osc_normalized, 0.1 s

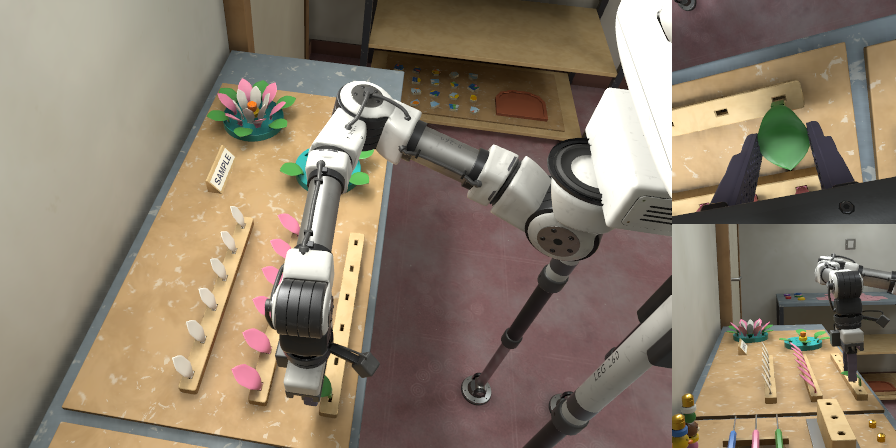R 590 260 876, -7 -1 -100, 0 100 -1, 41. Base. Camera 534 580 1652, 7 -63 -77, -99 -16 4

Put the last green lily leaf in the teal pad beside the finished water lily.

[0.000, -0.002, 0.103, 0.000, 0.000, 0.000, 0.30, 0.000, 0.000, 0.000]
